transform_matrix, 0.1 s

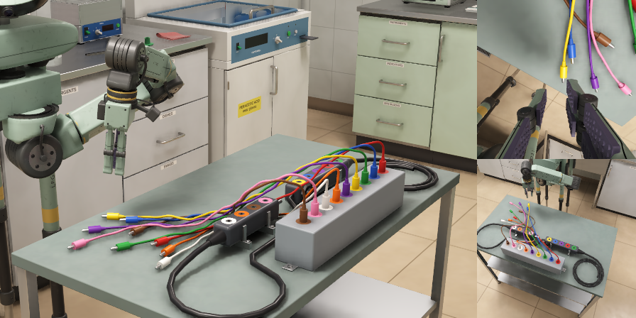R 503 -2 978, -10 -7 -99, 55 -84 0, 25. Base. Camera 1685 -1175 1576, -55 76 -33, 81 59 1
matrix: 0.831 0.547 -0.104 0.503 0.542 -0.837 -0.071 -0.002 -0.126 0.003 -0.992 0.978; gripper: 0.025
base: 0.000 0.000 0.000

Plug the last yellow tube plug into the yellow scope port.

matrix: 0.831 0.547 -0.103 0.502 0.542 -0.837 -0.072 -0.002 -0.126 0.004 -0.992 0.978
base: 0.000 -0.010 0.000
